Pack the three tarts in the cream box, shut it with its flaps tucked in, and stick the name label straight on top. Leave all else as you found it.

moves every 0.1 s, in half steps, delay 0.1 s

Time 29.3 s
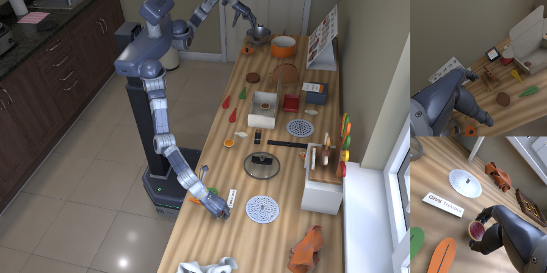C543 R485812457500600500590500457044t515516624i524576625m506575625r490540559l479540553e426776532 L535724709500600500403500526096t515512623i524395624m506394625r490460566l478461560e472724761

R536464589500498500500r500502499
R538474595500496500500
R541480596500494500500
R541482596501494502500
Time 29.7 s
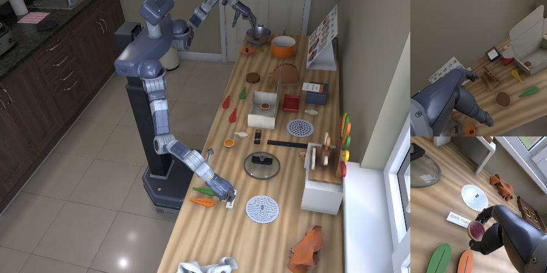C543 R493804475500600499591500459043t515517624i524576625m506575625r490542558l478541553e425784539 L535724710500600500403500526096t515512623i524395624m506394625r490460566l478461560e472724761

R541482596503492501500
R539482597502490499500
R538484595500490500500t500507499i500496499m500495499e508514521
R539486597502490499500e509512518
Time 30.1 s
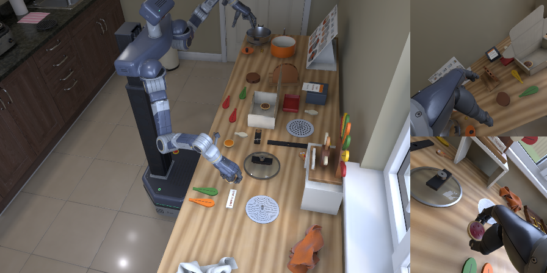C543 R502800497500600499593500464043t515517624i524576625m506574625r490542557l478541553e427789546 L535724709500600500403500526096t515512623i524395624m506394625r490460566l478461560e472724761

R539488597502490499500e513510518
R539488597500490500500
R539486597500490500500
R538488595502488499500
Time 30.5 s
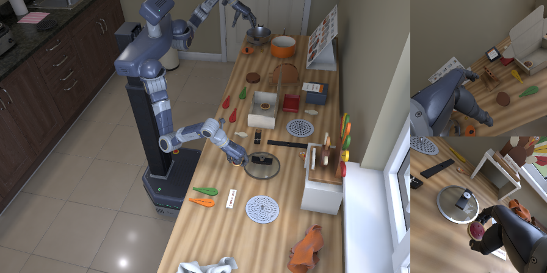C543 R511797518500600499596500471041t515518624i524575625m506573625r490542557l478541553e430792551 L535724710500600500403500526096t515512623i524395624m506394625r490460566l478461560e472724761

R540488594502488499500
R539488597500488500500
R539488597500488500500
R538490595502488499500
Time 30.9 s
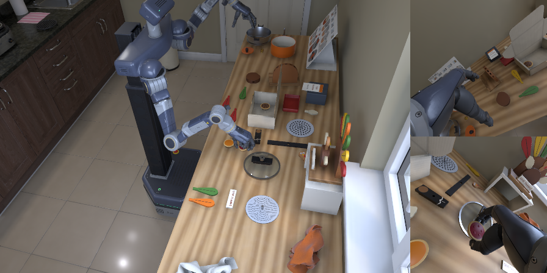C543 R520795540500600500598500480041t515518624i524575625m506573625r490542557l478541553e436792554 L535724710500600500403500526096t515512623i524395624m506394625r490460566l478461560e472724761

R538488595502488499500e536488504
R538488595500488500500e541484501
R538490595500488500500e546484508
R538490595502490499500e548484514
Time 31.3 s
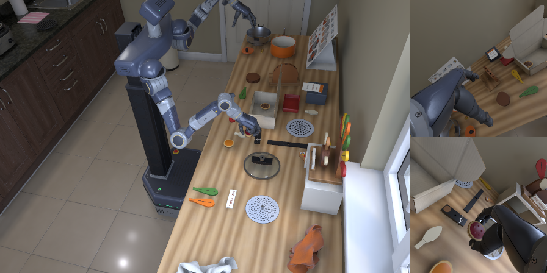C543 R530793562500600500599500489041t515518624i524574625m506573625r490542557l478541553e444790555 L535724710500600500403500526096t515512623i524395624m506394625r490460566l478461560e472724761

R539490597502490499500e549482518
R539492597500490500500e550478519
R538490595499490498500e552476523
R538490595501490497500e551476528
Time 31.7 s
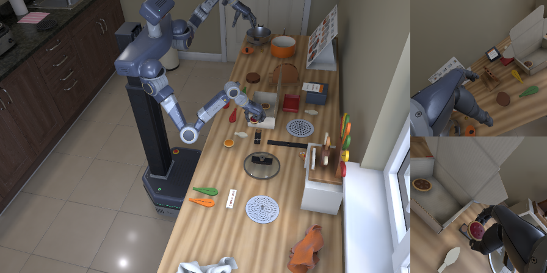C543 R539791584499600500600501497041t515518624i524574625m506573625r490542557l478541553e455785559 L535724710500600500403500526096t515512623i524395624m506394625r490460566l478461560e472724761

R538492595502490499500
R536494595500492500500m500497499
R535496594499494498500t500505499i500498500
R536498589501494497500r500500501
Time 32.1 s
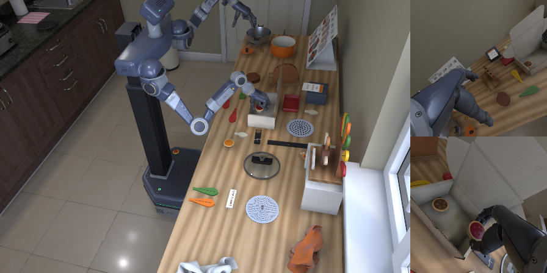C543 R548789605499600500600501504041t515518624i524574625m506573625r490542557l478541553e467779566 L535724710500600500403500526096t515512623i524395624m506394625r490460566l478461560e472724761

R526502569502494499500
R517508545t500506500i500497500
R508506521
Rr500500499
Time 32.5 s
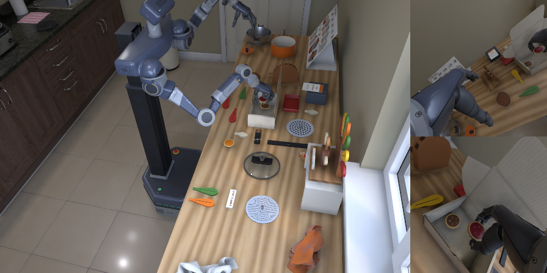C543 R555790621499600500600501508041t515518624i524574625m506573625r490542558l478541553e474775575 L535724710499600500403500526096t515512623i524395624m506394625r490460566l478461560e472724761

hold
Rt500504500i500498500r499500500
R497498499t500503500i500499500m500498500r500499502l500500501
Rt500502500m500499500l501499502
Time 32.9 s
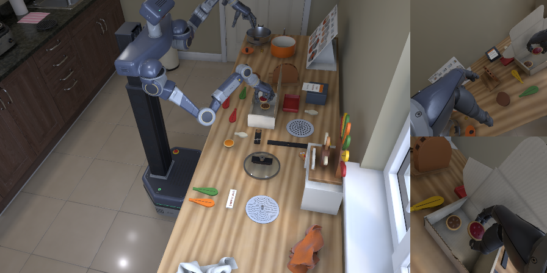C543 R555791622500600500600500508041t515518624i524574625m506573625r490542558l478541553e475775575 L535724710500600500403500526096t515512623i524395624m506394625r490460566l478461560e472724761

Rr500499503l501499503
R497498497t500502500r500500503
Rr500500503l500500502
Rt500502500i499500500l500500502
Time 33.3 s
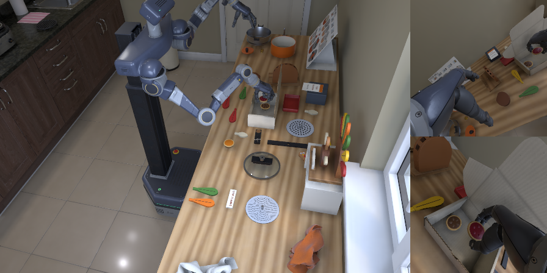C543 R555791622500600500600500508042t515517625i524575625m506573625r490541561l479540555e474775575 L535724710499600500403500526096t515512623i524395624m506394625r490460566l478461560e472724761

Rm500499500r500499502
Rt500502500
R497510497i500499500l500500501
R499528496r500500501
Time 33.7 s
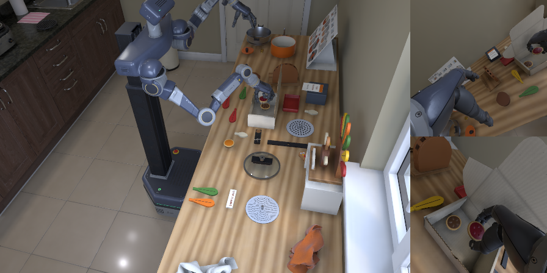C543 R555791622500600500600500508043t515516625i523575625m506574625r490540564l479540557e474775575 L535724710499600500403500526096t515512623i524395624m506394625r490460566l478461560e472724761

R500550496
R500572496e479524495
R499578496
R497572497
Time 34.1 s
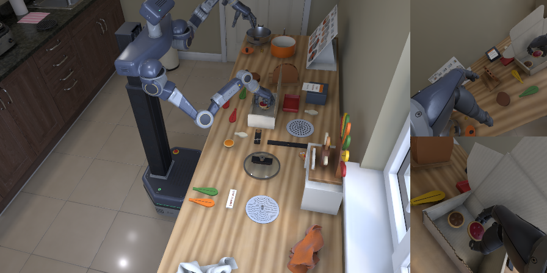C543 R555802621499600500600501508043t515516625i524575626m506574625r490540564l478540558e471779575 L535724710500600500403500526096t515512623i524395624m506394625r490460566l478461560e472724761

R496554500
R497534499
R497516499
hold
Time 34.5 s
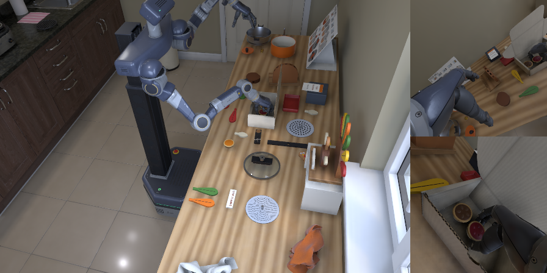C543 R555814621500600500600500508043t515516625i524575626m506574625r490540564l478540558e467784575 L535724710500600500403500526096t515512623i524395624m506394625r490460566l478461560e472724761

R497500499
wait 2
R497498499t500501500m500499500
R497496499t499500500i500499500m500500501
R497494499t500498500i500502500m500502500
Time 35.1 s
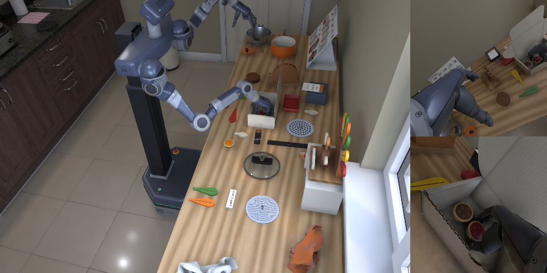C543 R555815621499600500600500508044t515516625i524575626m506574626r490540564l478540558e466784575 L535724710499600500403500526096t515512623i524395624m506394625r490460566l478461560e472724761

R499492498t500497500i500503500m500503500
R499488498t500496500i500505500m500504499
R497484499t500493500i500508500m500509500
R497470499t500487500i500514500m500516500r500500501l500500501
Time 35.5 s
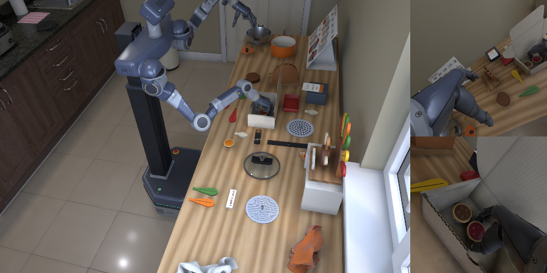C543 R555813621500600500600500508051t514512625i524579626m506578625r490540564l478540558e467783575 L535724710499600500403500526096t515512623i524395624m506394625r490460566l478461560e472724761

R497452499t501490500
R496430495r500500501
R492420486497498499500r500500501
R481428462497496499500l501499501e511478472
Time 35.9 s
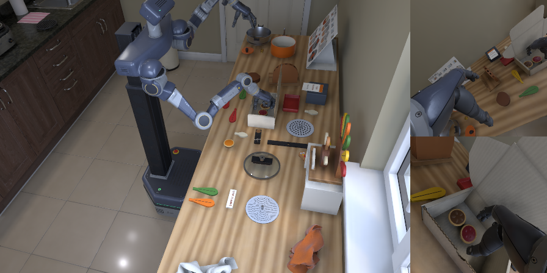C543 R555801620500600500600500508076t515501625i524592626m506592626r490540565l478540559e470780575 L535724710499600500403500526096t515512623i524395624m506394625r490460566l478461560e472724761

R468444439498494501500
R455464425498494501500
R442480419496494500500
R433492420496492500500
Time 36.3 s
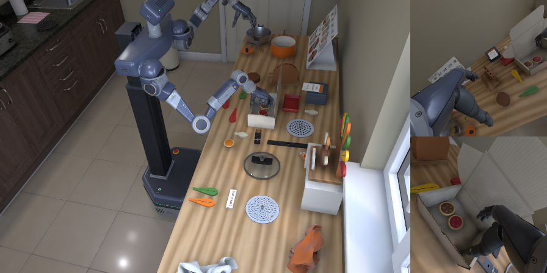C543 R547790607501600498599500512076t515501625i524592626m506593626r490540566l479539560e468779567 L535724710499600500403500526096t515512623i524395624m506394625r490460566l478461560e472724761

R430500424496492501500
R429506424496494501500
R427512425496494501500
R424516428496492501500e423534484
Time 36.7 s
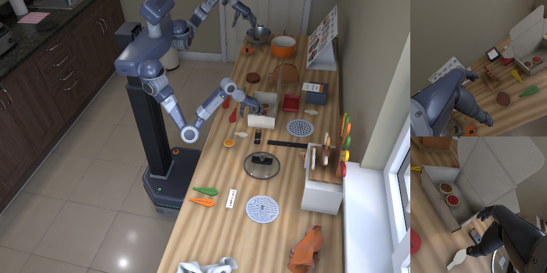C543 R532791590501600495598500517076t515501625i524592626m506593626r490540566l479539560e454787560 L535724710499600500403500526096t515512623i524395624m506394625r490460566l478461560e472724761

R422520431497492499500e421534494
R424524435497494499500e418536510
R425528437496494501500
R427534442
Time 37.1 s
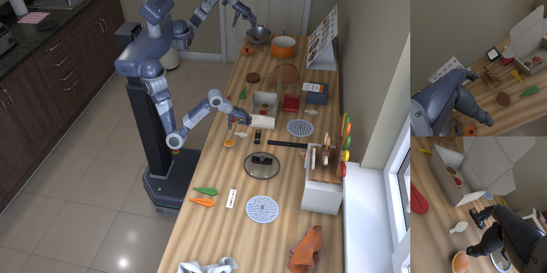C543 R515795574503600493597499523076t515501625i524592626m506593626r490540566l479539560e436795559 L535724710499600500403500526096t515512623i524395624m506394625r490460566l478461560e472724761

R435540452498498501500
R456538468498498501500
R477534483
R491520493
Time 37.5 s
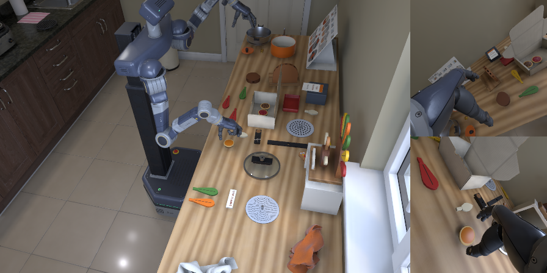C543 R503804565502600492597500525076t515501625i524592626m506593626r490540566l479539560e421802570 L535724710500600500403500526096t515512623i524395624m506394625r490460566l478461560e472724761

hold
R497500499
hold
R497502499t500502500i500497500m500496500
R500518500t500509500i500489500m500488500
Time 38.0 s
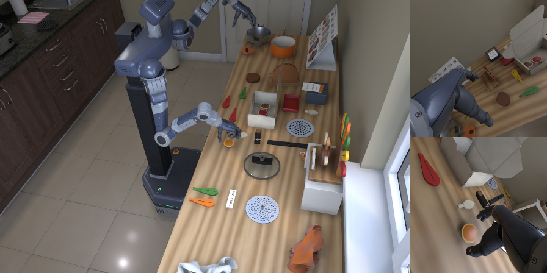C543 R503805565502600491597500525076t515501625i524592626m506593626r490540566l479539560e420803573 L535724710499600500403500526096t515512623i524395624m506394625r490460566l478461560e472724761

R502534499i500489500
R501540497t500509500i500489500m500488500
R499538498t500509500i500495500m500495500
R499526498t500509500i500495500m500494500
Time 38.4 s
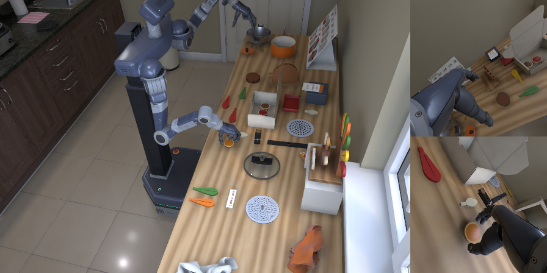C543 R503812565502600491597500525056t515509625i524581626m506581626r490540566l479539560e417804578 L535724710500600500403500526096t515512623i524395624m506394625r490460566l478461560e472724761

R497514499t500498500i500499500m500499500
R497506499t500501500i500497500m500496499r500500498l500501498
R497504499t500501499r500500497l501500497
Rt500506499i500495499m500495499
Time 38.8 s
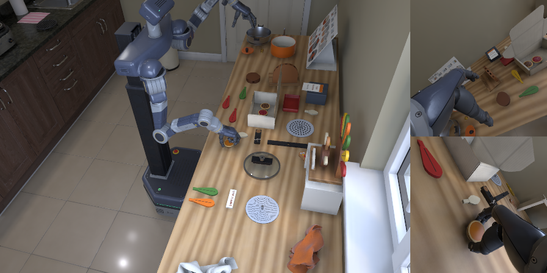C543 R504815565502600491597500525051t515512625i524578626m506577626r490540566l479539559e416804581 L535724710500600500403500526096t515512623i524395624m506394625r490460566l478461560e472724761

Rt500506499i500494499m500495499r500500497l501500497
Rt500506499i500493499m500494499r500500497
Rl500500498
Rt500506500r500500497l500500498
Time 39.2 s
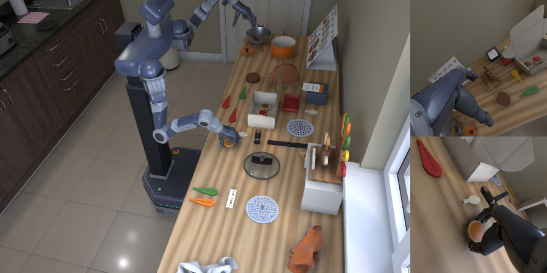C543 R504816565503600491597500525047t515513624i524576625m506574625r490540561l479539555e416804581 L535724710499600500403500526096t515512623i524395624m506394625r490460566l478461560e472724761

Rt500507500
R497500499r500501498l500501498
R497482499
R501460504
R519440516500498500500m500496499r499501499l500501499
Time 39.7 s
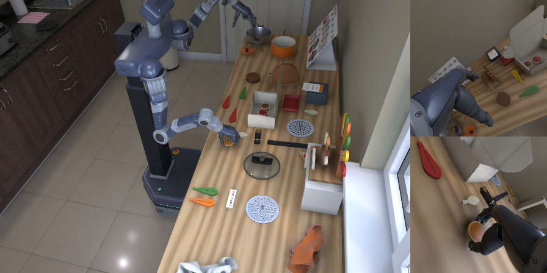C543 R504813565502600491597500525045t515514624i524574625m507573625r490541559l479540553e417804580 L535724710499600500403500526096t515512623i524395624m506394625r490460566l478461560e472724761

R538432533
R554438546500498500500
R566448554500496500500
R572456560e586456450
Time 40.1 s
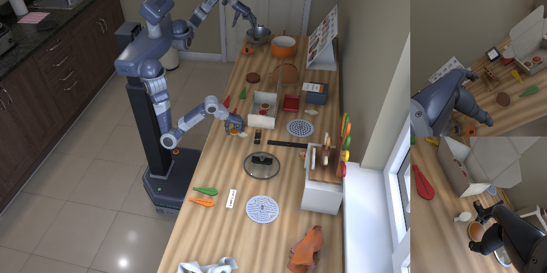C543 R514799573502600491596501526044t515514624i524573625m507573625r490542558l478541552e428799564 L535724710500600500403500526096t515512623i524395624m506394625r490460566l478461560e472724761

R573462562502496499500t500508499i499496500m500495499r500501499e586454467
R572468565e584456485
R574472564501496497500
R574476564
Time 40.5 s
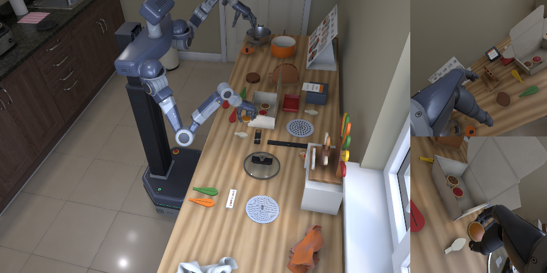C543 R531792587502600491596501529042t515515624i523573625m507572625r490542557l478541552e448789557 L535724710500600500403500526096t515512623i524395624m506394625r490460566l478461560e472724761

R574482564499498498500t500505500m499496500
R571490563500496500500t500504500i500498500m499497500r500500501l500500501
R564496557t500502500m500498500r500499502l500499502
R545506539t500502500i500499500r500499503l501499503
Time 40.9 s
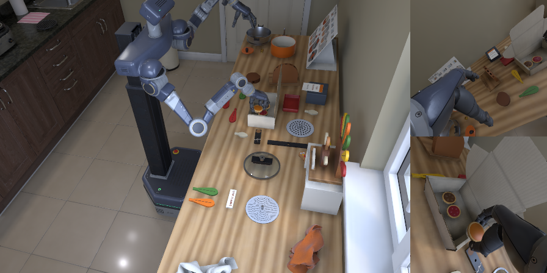C543 R547788602501600491595502532042t515515624i523572626m506572626r490542558l478541552e465779561 L535724710500600500403500526096t515512623i524395624m506394625r490460566l478461560e472724761

R524514519r500499503
R508512505t500501500r500499503l501500502
Rl500500502
Rr500500502
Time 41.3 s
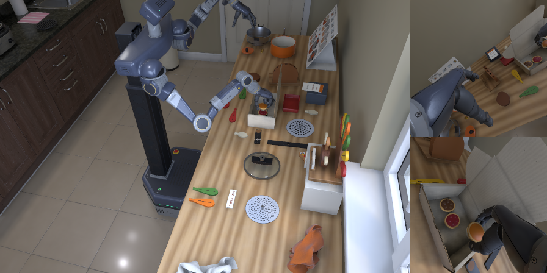C543 R553790607502600491595501532043t515514625i523572626m507572626r490541562l479540555e470776565 L535724710500600500403500526096t515512623i524395624m506394625r490460566l478461560e472724761

Rm500499500r500500502l500499502
hold
Rt500501500
R499510498r500500501
